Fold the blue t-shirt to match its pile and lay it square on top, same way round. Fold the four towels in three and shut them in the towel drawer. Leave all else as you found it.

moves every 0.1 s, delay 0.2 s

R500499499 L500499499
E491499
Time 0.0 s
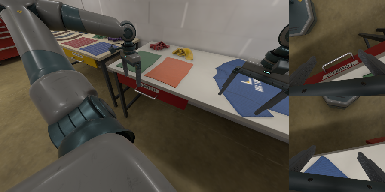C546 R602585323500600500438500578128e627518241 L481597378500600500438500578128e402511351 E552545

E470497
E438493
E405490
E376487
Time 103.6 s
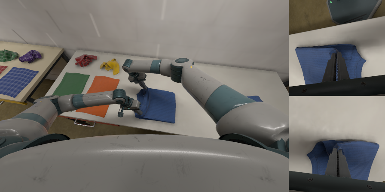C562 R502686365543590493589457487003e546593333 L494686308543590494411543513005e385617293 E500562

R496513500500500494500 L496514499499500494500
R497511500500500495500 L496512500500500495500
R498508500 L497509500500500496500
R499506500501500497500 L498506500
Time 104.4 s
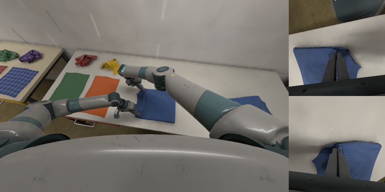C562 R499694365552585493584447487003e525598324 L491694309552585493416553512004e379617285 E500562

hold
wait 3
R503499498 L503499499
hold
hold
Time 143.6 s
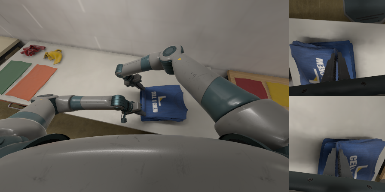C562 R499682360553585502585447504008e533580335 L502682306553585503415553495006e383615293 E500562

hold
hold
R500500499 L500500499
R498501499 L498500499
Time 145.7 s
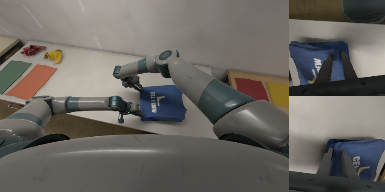C562 R495684360553585503585447504026e529583333 L498684305554584503416554497026e380614291 E500562

hold
hold
R500498499 L499498499
R497497499 L496497499
R493495498 L493495499
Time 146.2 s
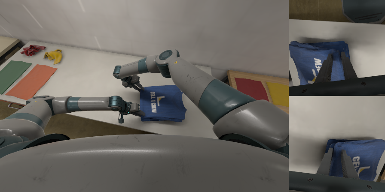C562 R496684360553585503585447504026e529583333 L498684305553584503416554497026e380614291 E500562

R490493498 L490492498e490488502
R488490498 L488490498e488486502
R489486499 L488487498e488486501
R490482499 L490484499
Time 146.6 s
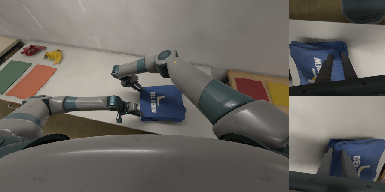C562 R493683360553585503585447504026e527583332 L495682305553584503416554497026e378612290 E500562

R492479499 L492479499
R496477498500500502500 L493477500500502502500
R503477497501501504500 L495476499501504505500
R513475495501503507504 L493474500502506508503
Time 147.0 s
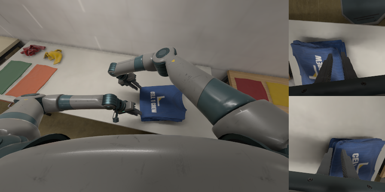C562 R489677360553585503585447504026e525580333 L492677305553584503416554497026e374608290 E500562

R521471494501504511500 L490470501504508512500
R527467493501506513504 L484468503504509514504
R531465493502508514500 L479470504504509515500
R535466493502511513500 L473474507502508514500
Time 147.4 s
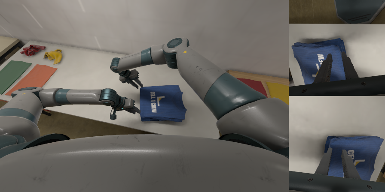C562 R493669358545589503589455501031e536573338 L489668306545589502411545504031e374603296 E500562

R539467495503514513500e571475507 L467477510501506513500e494466517
R543469497503516512504 L461480515501505512504e487464510
R546471500503516511500 L456482519501504512500e482465504
R548474502502515510500 L453485521500503511500e479466498
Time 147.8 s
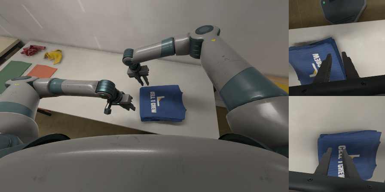C562 R504658357530595501595470488035e559564343 L478659308531595501406530513035e374594303 E500562

R549476505502515510500 L450487523500503511500e478468494
R548479506502514509504 L450489524500503510504e477471490
R546481507502513508500 L450492524500502509500e479474488
R541485506502510507500 L455494522500502508500e482478489
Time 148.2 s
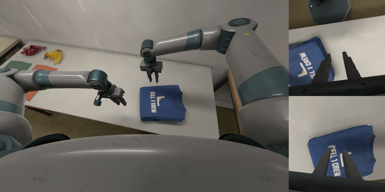C562 R520649359518598500594483470039e584557342 L462654316519598500403518517039e367582303 E500562

R535488505501508506500 L461496519501501507500
R527491504501506504500 L470497514501501505500
R519494503501505503500 L479498510501501504500
R511496501 L488499505500501502500
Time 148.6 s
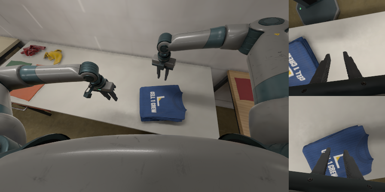C562 R533644361510600500591491459039e603554336 L447653323510599500402510519039e360574299 E500562

hold
hold
L500499500
hold
